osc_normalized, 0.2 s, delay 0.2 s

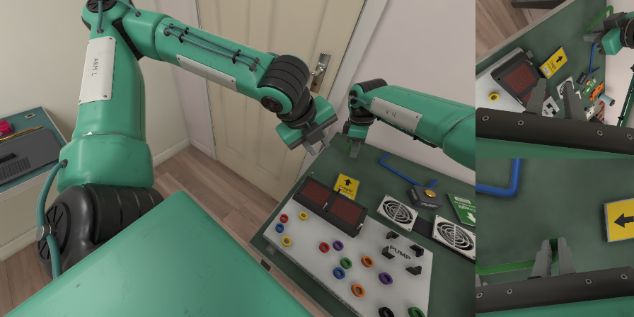R 725 58 46, 3 -26 -97, -99 -12 0, 11. L 492 132 183, 51 -34 -79, 65 -45 61, 26. Base. Camera 115 57 475, 51 48 -72, 68 -73 0

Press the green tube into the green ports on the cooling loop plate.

[-0.138, -0.098, 0.206, 0.078, 0.085, 0.097, 1.00, 0.001, -0.002, 0.003, 0.000, 0.000, 0.000, 0.52, 0.000, 0.000, 0.000]
